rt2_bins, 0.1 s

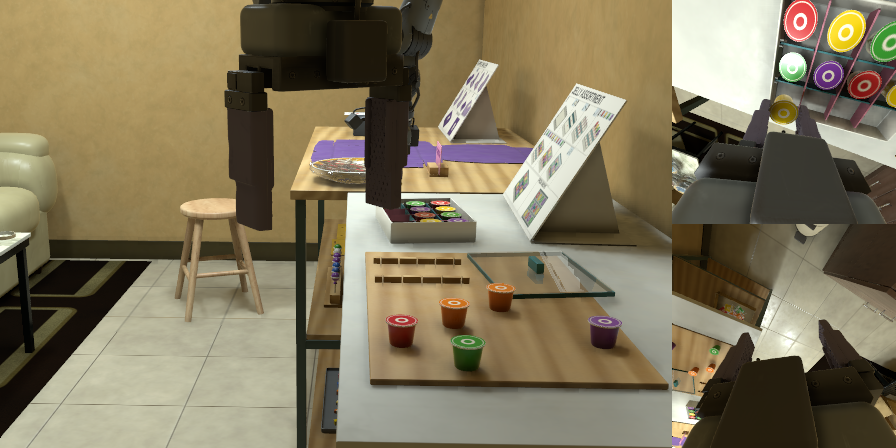R 578 -213 278, 0 0 -100, 0 -100 0, 94. L -216 534 84, -17 10 -98, 83 -52 -19, 39. Base. Camera 1000 -517 389, -78 58 -24, 60 80 1

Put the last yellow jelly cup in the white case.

0 128 128 128 128 128 128 0 128 128 121 128 128 128 152 128 128 128
